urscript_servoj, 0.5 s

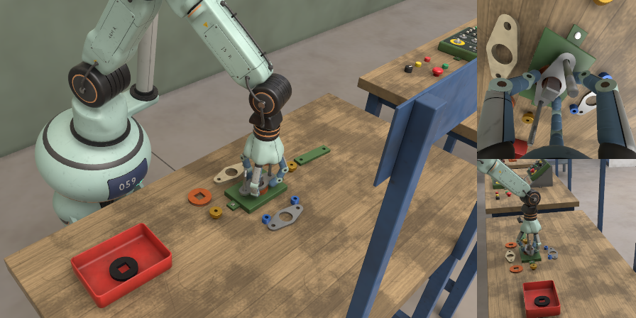R joints -11 17 106 -2 48 22, 431 90 37, -2 1 -100, 99 -16 -2, 50, tips 0 -37 147, 26 15 146, -28 16 146. Torso joints 190. Base. Camera 911 -649 791, -47 63 -61, 78 62 5
servoj([-0.1940, 0.2978, 1.8536, -0.0331, 0.8299, 0.3789])
rq_move(165)
set_thumb([0.000, -0.037, 0.147])
set_index([0.026, 0.015, 0.146])
set_middle([-0.028, 0.016, 0.146])
set_torso([0.190])
set_base([0.000, 0.000, 0.0000])

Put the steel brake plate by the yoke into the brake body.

servoj([-0.1938, 0.3029, 1.8553, -0.0330, 0.8222, 0.3787])
rq_move(143)
set_thumb([0.000, -0.043, 0.147])
set_index([0.034, 0.019, 0.146])
set_middle([-0.034, 0.020, 0.146])
set_base([0.000, 0.000, 0.0001])
